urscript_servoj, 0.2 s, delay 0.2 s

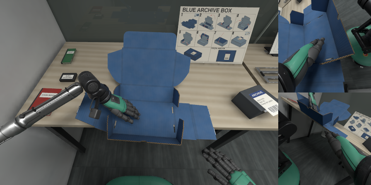R joints -54 -1 33 120 98 -61 -84, 171 -274 718, 22 38 -90, 86 36 36, 29, tips 55 104 74, 27 144 97, 5 153 102, -18 145 97, -40 123 85. L joints 39 41 -51 110 63 -80 -25, 383 104 781, -13 26 -96, -19 94 29, 30, tips 55 -104 74, 27 -143 97, 4 -154 101, -17 -145 98, -40 -123 85. Torso joints 246. Base. Head 0 45. Camera 130 0 1292, 62 0 -79, 0 -100 0
servoj([-0.9354, -0.0102, 0.5799, 2.1024, 1.7124, -1.0584, -1.4601]) # right
rq_move(177) # right
set_thumb([0.055, 0.104, 0.074]) # right
set_index([0.027, 0.144, 0.097]) # right
set_middle([0.005, 0.153, 0.102]) # right
set_ring([-0.018, 0.145, 0.097]) # right
set_little([-0.040, 0.123, 0.085]) # right
servoj([0.6743, 0.7227, -0.8912, 1.9284, 1.0932, -1.4039, -0.4397]) # left
rq_move(176) # left
set_thumb([0.055, -0.104, 0.074]) # left
set_index([0.027, -0.143, 0.097]) # left
set_middle([0.004, -0.154, 0.101]) # left
set_ring([-0.017, -0.145, 0.098]) # left
set_little([-0.040, -0.123, 0.085]) # left
set_torso([0.246])
set_base([0.000, 0.000, 0.0000])
set_head([0.0004, 0.7837])

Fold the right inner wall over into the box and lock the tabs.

servoj([-0.8602, -0.0713, 0.4679, 1.9605, 1.8561, -0.8260, -1.8172]) # right
rq_move(175) # right
set_thumb([0.056, 0.103, 0.075]) # right
set_index([0.027, 0.143, 0.097]) # right
set_middle([0.004, 0.153, 0.102]) # right
servoj([0.7043, 0.6860, -0.9356, 1.8815, 1.0534, -1.4716, -0.4097]) # left
rq_move(216) # left
set_thumb([0.056, -0.104, 0.074]) # left
set_middle([-0.001, -0.134, 0.120]) # left
set_ring([-0.017, -0.145, 0.097]) # left
set_base([0.000, 0.000, 0.0001])
set_head([0.0034, 0.7828])
